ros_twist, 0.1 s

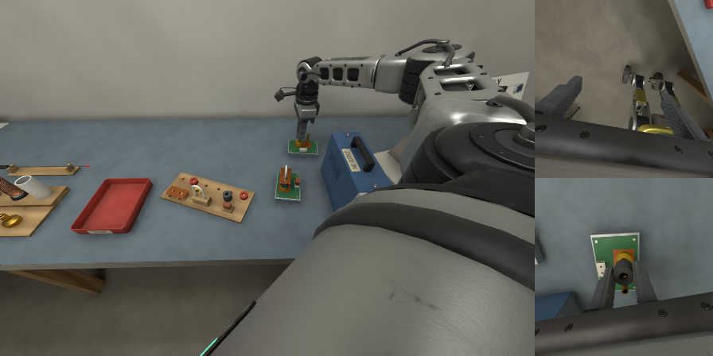R 431 -535 73, 0 0 -100, 78 -63 0, 25. L 324 291 314, 0 0 -100, 0 -100 0, 110. Base. Head -43 49. Camera 97 -54 482, 48 -45 -75, -69 -73 0

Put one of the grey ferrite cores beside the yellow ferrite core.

right_twist: {linear: {x: 0.004, y: 0.003, z: -0.054}, angular: {x: 0.00, y: 0.00, z: 0.00}}
right_gripper: {position: 0.018}
left_twist: {linear: {x: 0.000, y: 0.000, z: 0.000}, angular: {x: 0.00, y: 0.00, z: 0.00}}
left_gripper: {position: 0.110}
cmd_vel: {linear: {x: 0.000, y: 0.000}, angular: {z: 0.00}}
head: {pan: 0.00, tilt: 0.00}
